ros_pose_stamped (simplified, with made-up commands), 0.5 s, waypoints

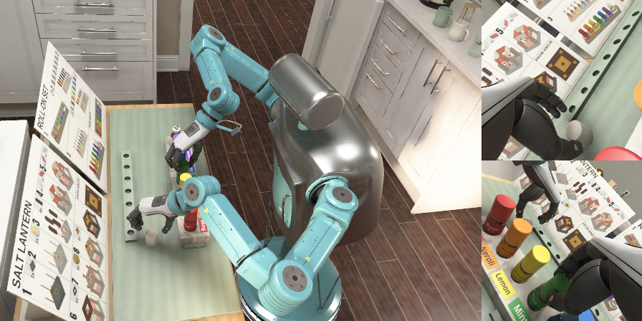R 487 -1 119, 7 3 -100, 94 34 8, 24, tips 15 27 124, 21 66 125, 4 67 125. L 589 171 74, 7 -3 -100, -94 35 -7, 50, tips 15 -14 124, 21 -79 126, 4 -79 126. Base. Camera 641 880 996, -25 -69 -68, -97 22 13
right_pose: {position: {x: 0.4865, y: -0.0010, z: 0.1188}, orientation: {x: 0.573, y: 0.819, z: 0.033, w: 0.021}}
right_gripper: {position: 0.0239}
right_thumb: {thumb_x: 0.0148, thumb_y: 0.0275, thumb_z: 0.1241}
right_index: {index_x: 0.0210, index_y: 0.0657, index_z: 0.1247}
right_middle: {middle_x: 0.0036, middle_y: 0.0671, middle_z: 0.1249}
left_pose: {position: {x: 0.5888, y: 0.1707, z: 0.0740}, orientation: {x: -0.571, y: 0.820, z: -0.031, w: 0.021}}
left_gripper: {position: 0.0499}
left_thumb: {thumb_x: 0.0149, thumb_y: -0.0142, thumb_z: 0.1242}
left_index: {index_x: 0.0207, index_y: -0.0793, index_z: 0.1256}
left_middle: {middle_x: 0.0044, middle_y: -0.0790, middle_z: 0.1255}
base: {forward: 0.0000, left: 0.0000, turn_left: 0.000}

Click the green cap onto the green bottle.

right_pose: {position: {x: 0.4872, y: -0.0020, z: 0.1249}, orientation: {x: 0.573, y: 0.819, z: 0.029, w: 0.019}}
right_gripper: {position: 0.0088}
right_thumb: {thumb_x: 0.0173, thumb_y: 0.0523, thumb_z: 0.1158}
right_index: {index_x: 0.0201, index_y: 0.0509, index_z: 0.1201}
right_middle: {middle_x: 0.0041, middle_y: 0.0578, middle_z: 0.1218}
left_pose: {position: {x: 0.5895, y: 0.1707, z: 0.0737}, orientation: {x: -0.571, y: 0.820, z: -0.030, w: 0.020}}
left_gripper: {position: 0.0500}
left_thumb: {thumb_x: 0.0150, thumb_y: -0.0137, thumb_z: 0.1242}
left_index: {index_x: 0.0207, index_y: -0.0792, index_z: 0.1256}
base: {forward: -0.0001, left: -0.0001, turn_left: 0.000}
